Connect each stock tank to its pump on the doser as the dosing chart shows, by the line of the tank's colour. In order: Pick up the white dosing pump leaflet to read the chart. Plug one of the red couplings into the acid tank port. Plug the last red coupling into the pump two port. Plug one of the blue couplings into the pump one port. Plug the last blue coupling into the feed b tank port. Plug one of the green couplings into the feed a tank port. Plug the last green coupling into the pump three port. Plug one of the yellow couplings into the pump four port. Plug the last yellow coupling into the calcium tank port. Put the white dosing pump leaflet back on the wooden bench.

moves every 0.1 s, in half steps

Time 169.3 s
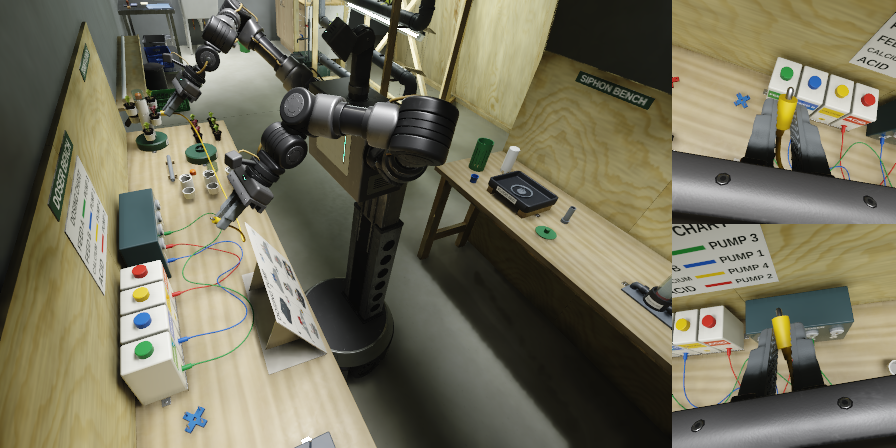C542 R370627521436569466453500588013e414574601 L440627390437569466452500588013e541567386

B527498432
B525498439
R504498498 B522498445
B517498454
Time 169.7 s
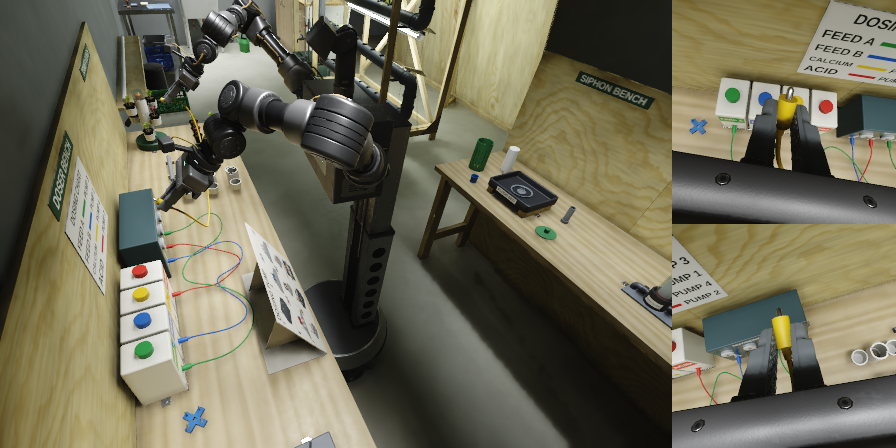C542 R362627545432570478469500595013e420574618 L407628404432570477469500595013e505567383

R504498501 L506496502 B513499465
R504496498 B509499476
L508498496 B504499487
R504496493500498500500 L506500492
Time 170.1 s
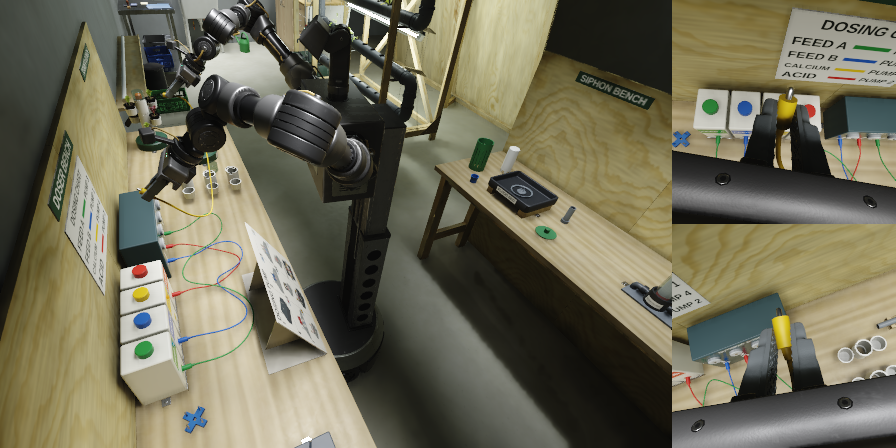C542 R360627553431570482475500597013e424573623 L399627410431570481474500597013e492567383

hold
hold
hold
hold
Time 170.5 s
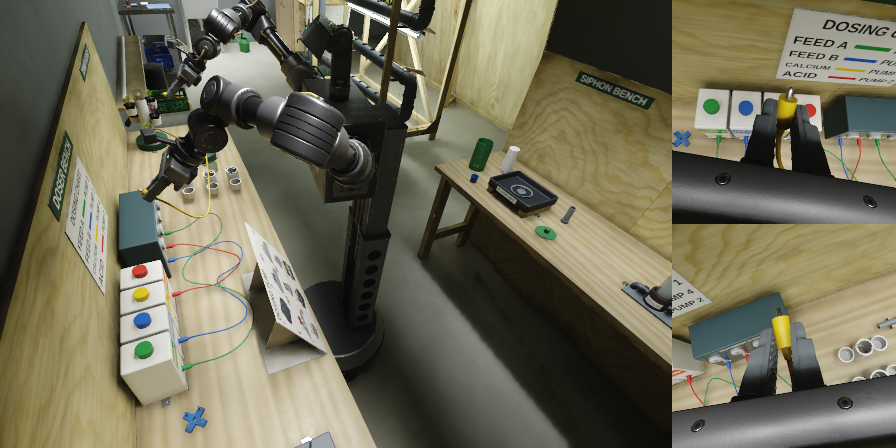C542 R361627553431570481474500597013e424574624 L399627410430569481474500597013e492568383

hold
hold
hold
L503500500
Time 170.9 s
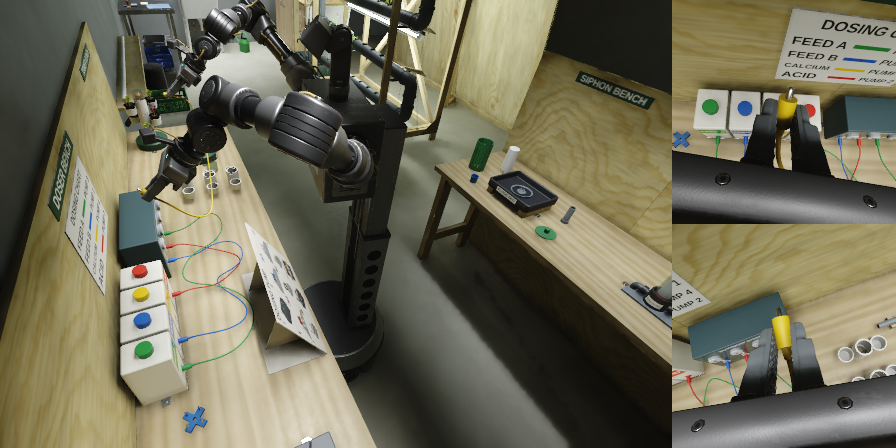C542 R361627553431570482474500597013e424574624 L399627410430569481474500597013e492568383

hold
B500500500
hold
hold
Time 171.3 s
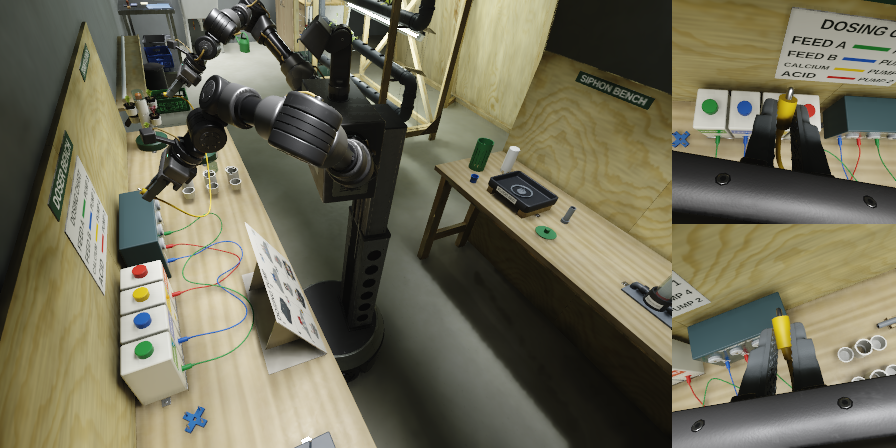C542 R361627553431570482474500597013e424574624 L399627410430569481474500597013e492568383

hold
hold
R494500498 L497500497
R484504494500498500500 L493502496500498500500
